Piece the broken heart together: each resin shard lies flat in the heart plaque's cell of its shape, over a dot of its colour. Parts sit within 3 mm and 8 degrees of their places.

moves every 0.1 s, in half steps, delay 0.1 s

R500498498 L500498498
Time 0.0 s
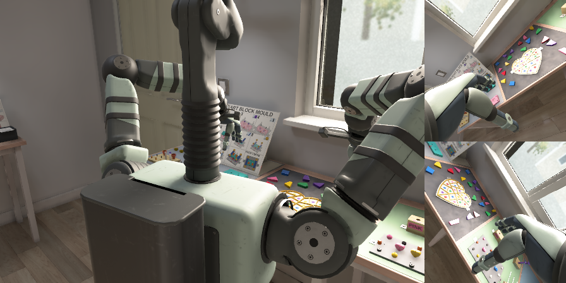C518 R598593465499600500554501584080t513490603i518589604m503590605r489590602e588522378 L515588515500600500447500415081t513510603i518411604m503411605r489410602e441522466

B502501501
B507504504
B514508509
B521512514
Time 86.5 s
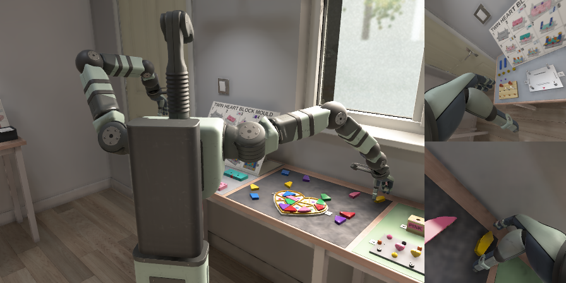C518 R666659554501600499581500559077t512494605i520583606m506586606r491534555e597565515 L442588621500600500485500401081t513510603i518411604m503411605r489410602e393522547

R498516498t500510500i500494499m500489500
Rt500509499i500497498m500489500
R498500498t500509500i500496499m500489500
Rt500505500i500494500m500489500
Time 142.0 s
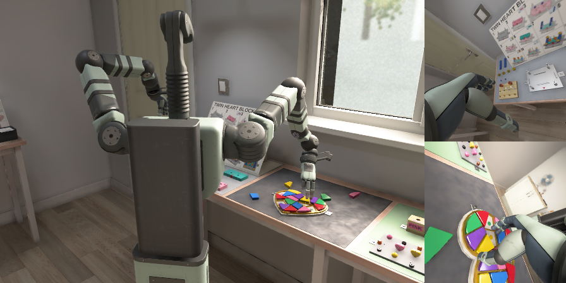C518 R596651551498600499478499402051t513507604i520571606m505571606r492534555e569548546 L442588621500600500485500401081t513510603i518411604m503411605r489410602e393522546

R565492516500468498500
R582498519500460498500
R589498524500456500500
R593498523502454498500
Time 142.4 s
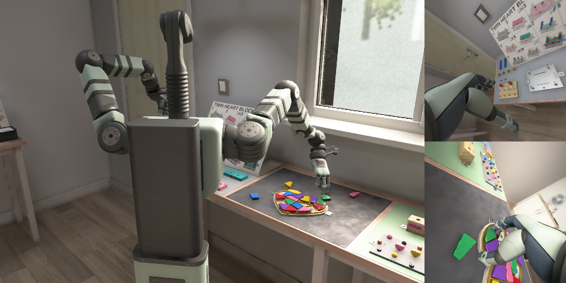C518 R610650555499600499501499400051t513507604i520571606m505571606r492534555e566552550 L442588621500600500485500401081t513510603i518411604m503411605r489410602e393522546

R593500521502454498500
R593508521502454498500
R591518522500456498500
R582522521500460498500
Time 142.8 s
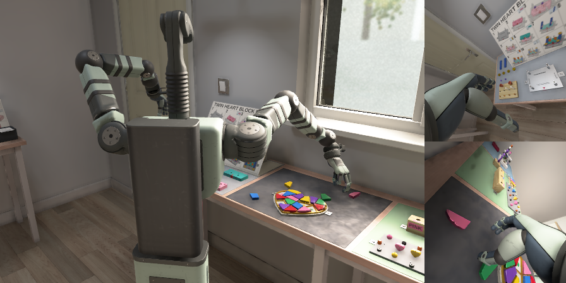C518 R630651560499600499535499406051t513507604i520571606m505571606r492534555e567561553 L442587621500600500485500401081t513510603i518411604m503411605r489410602e393522546

R570522517502466498500
R548520510502476498500
R532516507502484500500
R515510504502492500500
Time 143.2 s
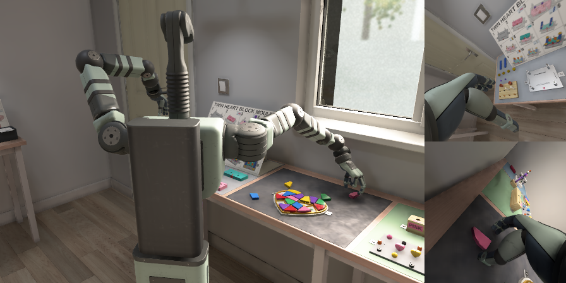C518 R643657564500600499555499416051t513507604i520571606m505571606r492534555e571573552 L442588621500600500485500401081t513510603i518411604m503411605r489410602e393522546

R502502500
hold
hold
hold
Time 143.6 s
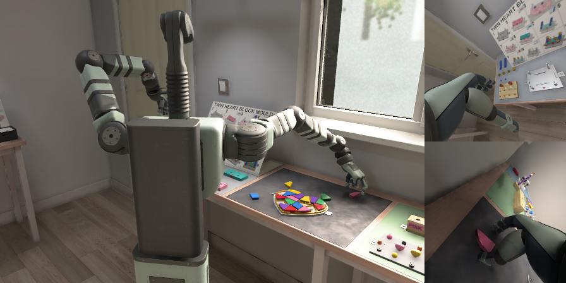C518 R645658564500600500556500417051t513507604i520571606m505571606r492534555e573575552 L442588621500600500485500401081t513510603i518411604m503411605r489410602e393522546

hold
R498508498t500504500i500498500m500496500
R498518498t500507500i500494500m500493500
R499522496t500510500i500491500m500490500
R500518498t500511500i500489500m500489500
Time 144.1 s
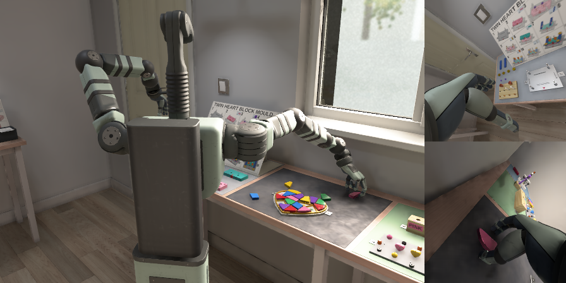C518 R645661564500600499556499417040t513513604i520566606m505565606r492534555e573578551 L442588621500600500485500401081t513510603i518411604m503411605r489410602e393522546

R498508498t500511500i500489500m500488500
Rt500510500i500488500m500488500
Rt500510500i500493500m500494500
Rt500498500i499493499m500499499
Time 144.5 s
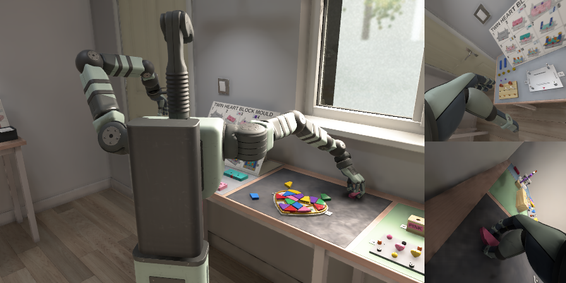C518 R645662564500600500556499417020t513522605i520555606m505555606r492534555e573579551 L442587621500600500485500401081t513510603i518411604m503411605r489410602e393522546

Rt500503499i499498499m500497498
R498496498t500507497i499496498m500494497r500500498
R498482498t501509498i500498499m500496499
R495464497t501509498i500497499m500495499r500500497
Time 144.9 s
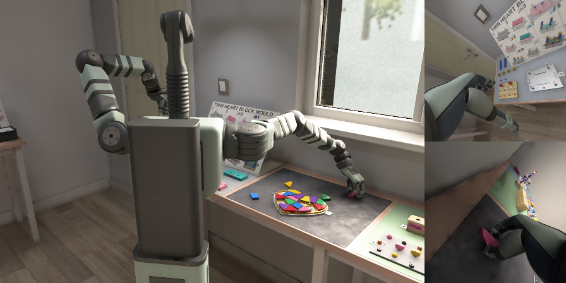C518 R645662564500600499556500417019t513521605i520553605m506554605r492534554e573579551 L442588621500600500485500401081t513510603i518411604m503411605r489410602e393522546

R484456499498498498500
R467456499r500500498
R445458501497496496500r500500498
R427462502495494497500e439436524
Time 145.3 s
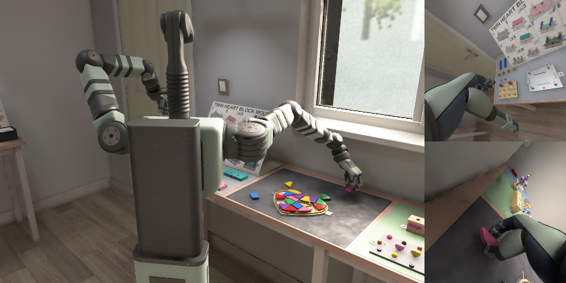C518 R640653564501600498557498418019t513522604i520553605m506554606r492534552e570571553 L442588621500600500485500401081t513510603i518411604m503411605r489410602e393522546

R412476504493492497500r500500498e428448528
R403490504493492495500
R399498504493492495500
R401500504493492495500r500501499
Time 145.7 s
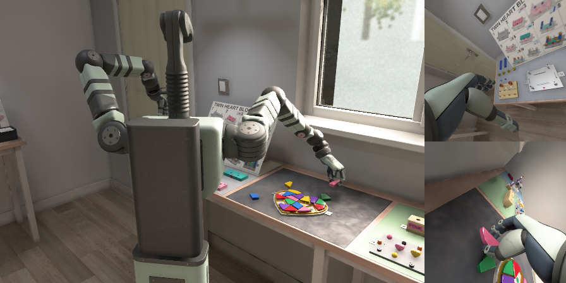C518 R619649566505600494563492423019t513522604i520553605m506554606r492534550e552556559 L442588621500600500485500401081t513510603i518411604m503411605r489410602e393522547

R401498504493492495500
R401498504493492495500
R401498504495492495500
R401500504495492495500r500501499
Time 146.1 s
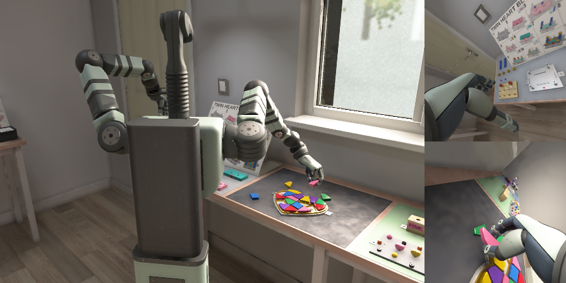C518 R598649567510599490567486427019t513522604i520553605m506554606r492535549e536551561 L441588621500600500485500401081t513510603i518411604m503411605r489410602e393522547

R399502504493492497500
R401504504493492497500
R414512504495492495500
R428518504495494497500e474514504
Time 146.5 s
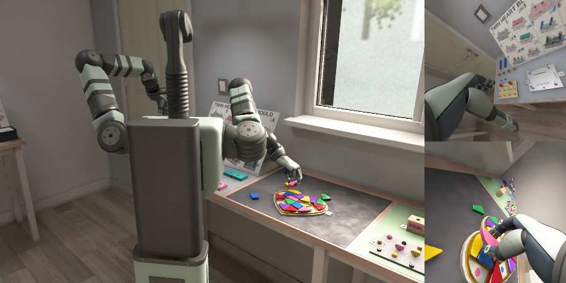C518 R579650568513598487571481432019t513522604i520553605m506554606r492536548e526550561 L441588621500600500485500401081t513510603i518411604m503411605r489410602e393522547

R448522503496496499500e495516505
R468520501498498498500e497518507
R484512499
hold
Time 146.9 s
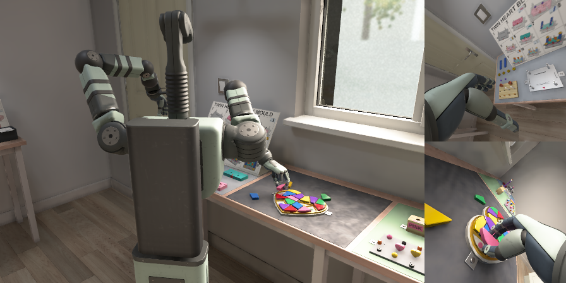C518 R569654569516598485572478434019t513522604i520553605m506554606r492536548e521553562 L441588621500600500485500401081t513510603i518411604m503411605r489410602e393522546

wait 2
R502500498
hold
R502502498
R504502497
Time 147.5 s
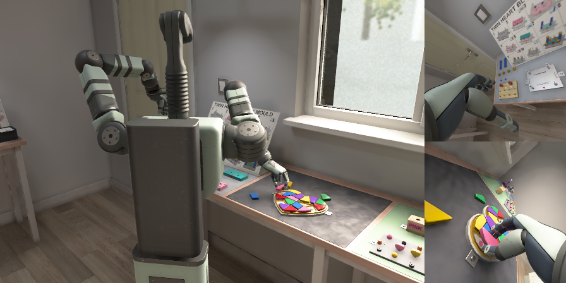C518 R569654568516598485572478434019t513522604i520553605m506554606r492536548e521553562 L441588621500600500485500401081t513510603i518411604m503411605r489410602e393522546

R504500497
hold
hold
R502502498500494502500
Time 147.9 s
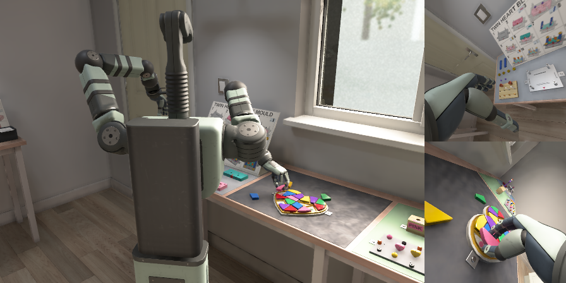C518 R569655568516598485572478434019t513522604i520553605m506554606r492536548e522553562 L441588621500600500485500401081t513510603i518411604m503411605r489410602e393522546

R502506498500490502500
R502508498500492500500e509506503
R500510498e515512506
R502508498
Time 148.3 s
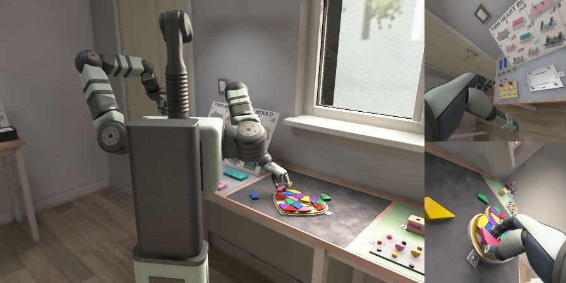C518 R570656568516598486576479438019t513522604i520553605m506554606r492536548e522553562 L441588621500600500485500401081t513510603i518411604m503411605r489410602e393522546

R502506498
hold
R500500498
hold
hold
